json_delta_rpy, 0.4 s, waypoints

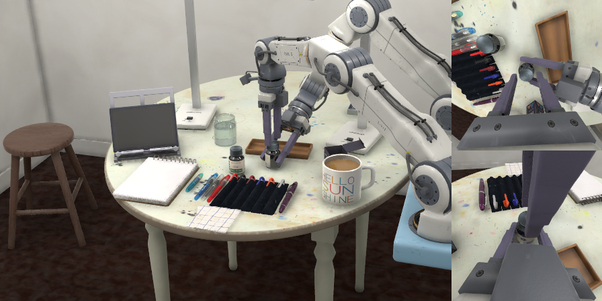R 746 -168 26, 28 77 -57, 94 -34 0, 41. L 745 -173 86, 0 0 -100, -19 -98 0, 42. Camera 239 1453 873, 33 -84 -43, -94 -34 -5

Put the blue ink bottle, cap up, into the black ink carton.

{"right": {"position": {"x": -0.1, "y": 0.0, "z": -0.2}, "rotation": {"roll": -0.1, "pitch": 0.0, "yaw": 0.0}, "grip": 0.39}, "left": {"position": {"x": -0.2, "y": 0.1, "z": -6.9}, "rotation": {"roll": 0.0, "pitch": 0.0, "yaw": 6.4}, "grip": 0.03}}
